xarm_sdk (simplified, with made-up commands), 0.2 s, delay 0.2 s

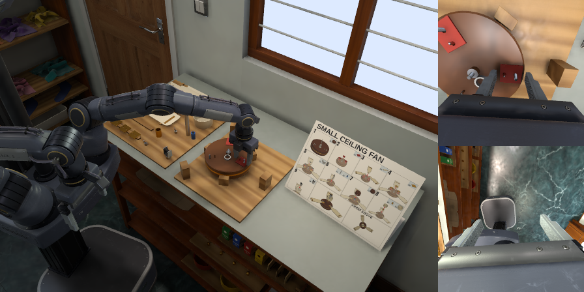R 395 -207 400, 0 0 -100, 0 -100 0, 110. L 608 397 95, 0 0 -100, 95 -30 0, 54. Base. Camera 948 -627 1201, -29 66 -69, 92 39 -1
right.set_servo_cartesian([395.3, -206.8, 399.6, -180.0, 0.1, -0.1])
right.set_gripper_position(850)
left.set_servo_cartesian([608.3, 396.6, 95.3, -179.7, -0.2, 72.3])
left.set_gripper_position(416)
base.move(0.0, 0.0, 0.0)

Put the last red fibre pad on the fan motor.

right.set_servo_cartesian([395.2, -207.0, 399.5, -180.0, 0.0, -0.1])
left.set_servo_cartesian([559.3, 398.0, 145.3, -179.8, -0.3, 75.5])
base.move(-0.1, 0.0, 0.0)
